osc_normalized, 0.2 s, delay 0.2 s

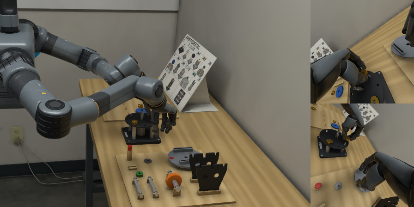R 565 -235 994, 0 0 -100, 75 66 0, 30, tips 17 24 124, 26 69 125, 6 70 125, -13 40 67. L 577 -53 990, 3 1 -100, -98 -18 -3, 16, tips 16 -29 124, 25 -61 125, 6 -63 124, -13 -42 57. Base. Camera 171 -1664 1723, 23 89 -39, 97 -22 6

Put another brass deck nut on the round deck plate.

[0.000, 0.000, 0.000, 0.000, 0.000, 0.000, 0.38, 0.000, 0.000, 0.000, 0.000, 0.000, 0.000, 0.000, 0.000, 0.000, 0.000, 0.000, 0.000, 0.001, 0.005, -0.005, 0.000, 0.000, 0.000, 0.97, 0.000, 0.000, 0.000, 0.000, 0.000, 0.000, 0.000, 0.000, 0.000, 0.000, 0.000, 0.000, 0.000, 0.000, 0.000]
